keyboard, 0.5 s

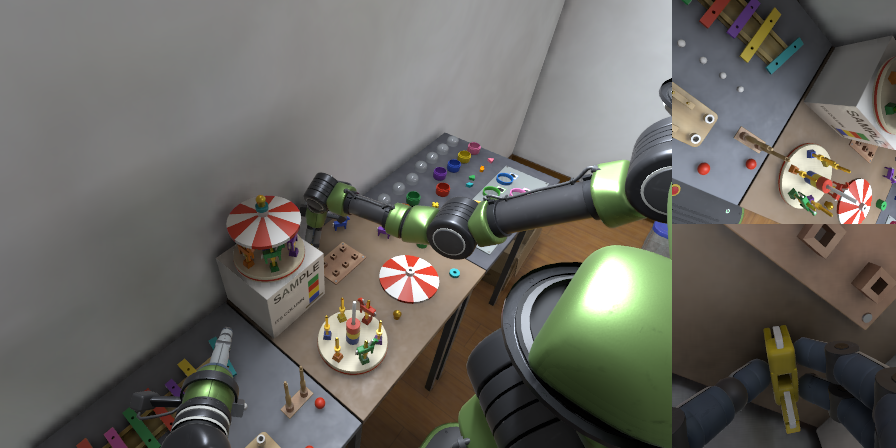R -75 904 841, -17 97 -17, 2 -17 -99, 12, tips 0 -16 146, 12 13 147, -12 14 147. L -175 597 276, -20 81 55, 16 -52 84, 126, tips 0 75 145, 12 -74 147, -12 -74 147. Base. Camera 934, 0 70 72, 100 0 0

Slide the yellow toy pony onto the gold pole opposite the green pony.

R> x12 thumb 0 11 -5 index 0 -8 -3 middle 0 -9 -3
